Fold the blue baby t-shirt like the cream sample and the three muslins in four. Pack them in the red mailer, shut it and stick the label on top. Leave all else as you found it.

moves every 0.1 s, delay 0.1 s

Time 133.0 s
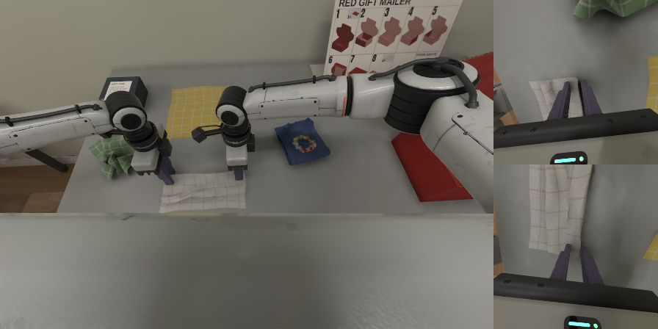C562 R493641316500600492495508600023e562551303 L440641313500600491494508599024e381554276 E500562

hold
R500502499500500500497 L500502499499500500497
hold
hold
R500502498499500500497 L500502498499500500497
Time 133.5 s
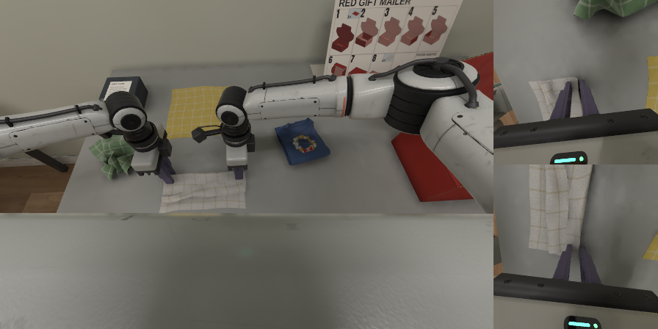C562 R493641316500600492495508600018e562551303 L440641313500600492494508599018e381554276 E500562

R500502498499500500497
L500502498500500500497
hold
hold
R500502499500500500496 L500501499499500500497
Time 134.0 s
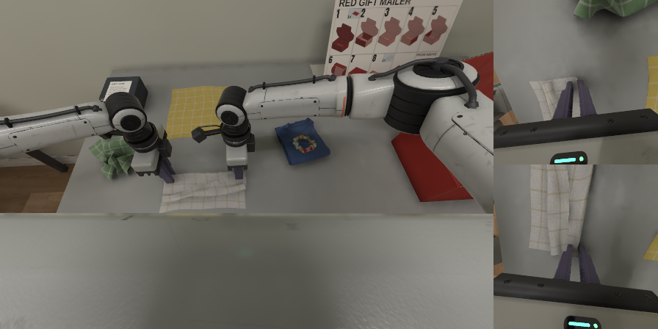C562 R493641316500600492495508600015e562551303 L441641313500600492494508600013e381554276 E500562

hold
L499501499
R500502499499500500500
hold
hold
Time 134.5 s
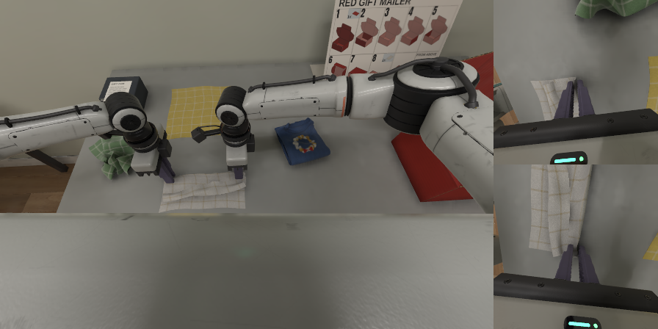C562 R493641316500600491495509599012e562551303 L440641312500600492494508599010e381554276 E500562

R501502499500500500497 L500501500500500500497
R501502498500500500497
hold
L500502499499500500505
hold
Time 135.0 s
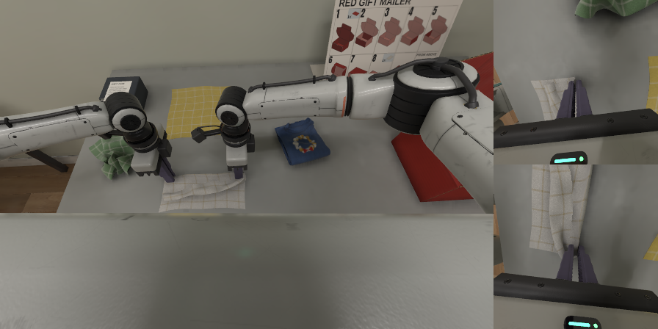C562 R493641315500600492495508599010e562551303 L441641312500600492494508599004e381554276 E500562

L499501499500500500500
hold
hold
R500502500500500500497 L500501500500500500497
hold
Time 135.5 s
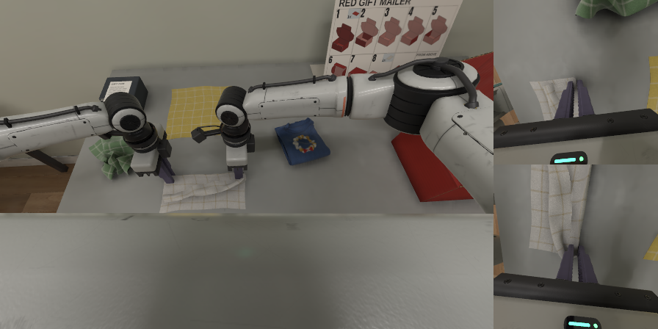C562 R493641315500600492495508599010e562551303 L440641312501600492494509599009e381554276 E500562

R501502499
L500501500500500500505
hold
hold
R501503500499500500497
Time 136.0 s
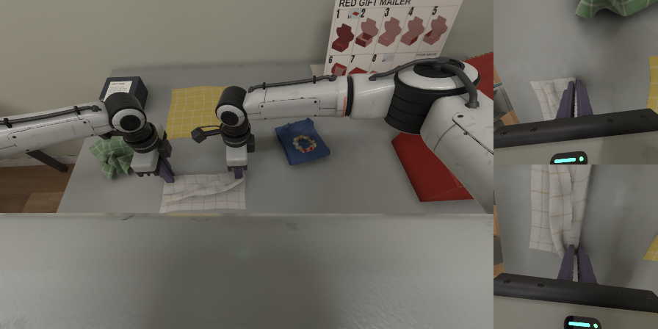C562 R493641315500600492494508600008e562551303 L441641312501600492494508599006e381554276 E500562

L499501500500500500497
R502504500500500499500
R501503500501500499504 L500501500
hold
L500501500500500500504
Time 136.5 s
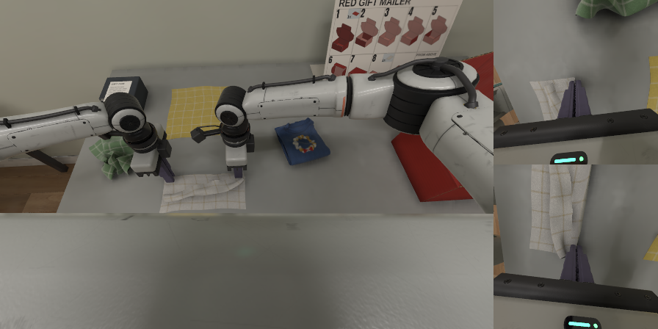C562 R493641315500600492494508599003e562551303 L440641312501600492494508599002e381554276 E500562

hold
R501502500500500500495 L500501500500500500495
hold
hold
hold
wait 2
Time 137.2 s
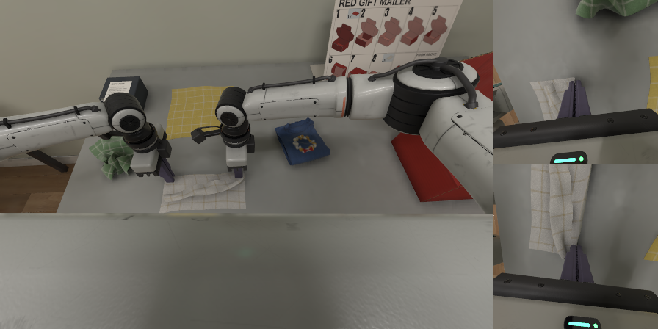C562 R493641315500600492494508599002e562551303 L440641312501600492494508600002e381554276 E500562

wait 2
R501497500 L500496500
R501491500 L500491500
R500487500 L500487500
R500486500 L500486500
R500486500 L500486500e499491502
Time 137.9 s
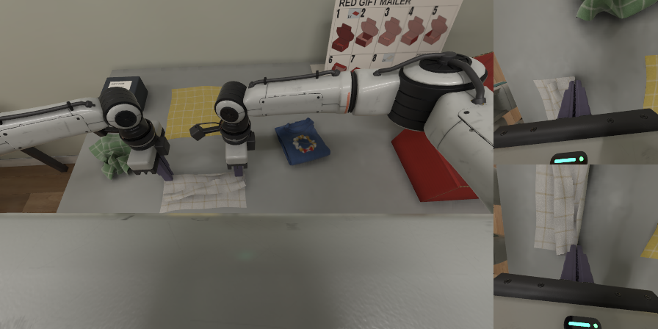C562 R493636315500600492494508600002e563549304 L441636312501600492495508600002e380552275 E500562

R500486500 L500486500
R500485501501500500500 L500485501501500500500
R500484501503500500500 L500484502503500500500
R500483502504500500500 L499483503504500501500
R500483504504500500500e503486502 L499483503504500501500
